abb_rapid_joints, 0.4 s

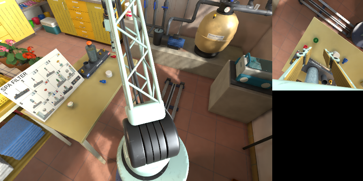R joints 52 49 86 1 46 102, 578 -694 988, 0 1 -100, -44 90 1, 54. Torso joints 199. Base. Camera 10 140 1623, 25 -57 -78, -92 -40 0
MoveAbsJ [51.9,48.7,85.6,0.7,45.9,101.8], vmax, fine, tool0;
g_MoveTo 53.8;
Set_torso [199.3];
Set_base [0.0,0.0,0.0];

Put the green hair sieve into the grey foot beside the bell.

MoveAbsJ [54.3,54.0,85.1,0.1,41.1,91.1], vmax, fine, tool0;
Set_base [0.0,0.1,0.0];
